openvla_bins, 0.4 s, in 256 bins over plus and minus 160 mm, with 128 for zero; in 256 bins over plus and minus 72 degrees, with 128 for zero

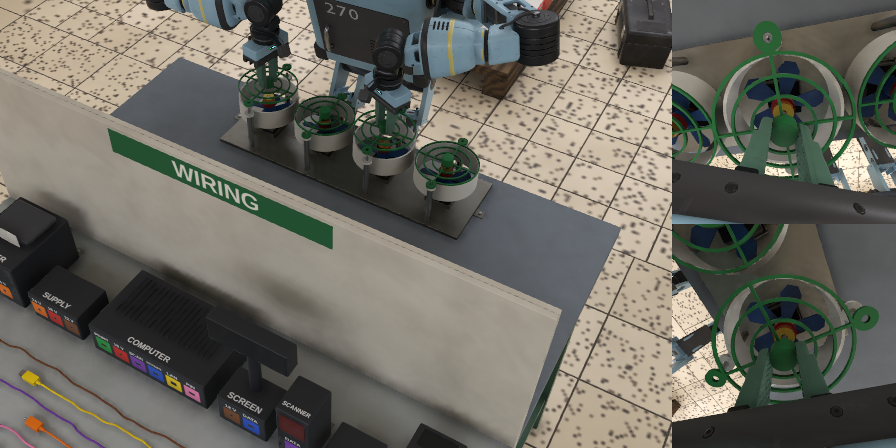R -169 -358 2094, -1 68 73, -67 54 -52, 26. L 115 -234 1982, -1 68 73, -60 -58 54, 26. Base. Camera 1445, 1 -69 -73

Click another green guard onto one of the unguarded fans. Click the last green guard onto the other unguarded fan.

128 133 134 129 128 128 29 128 132 134 128 128 128 27 128 128 128
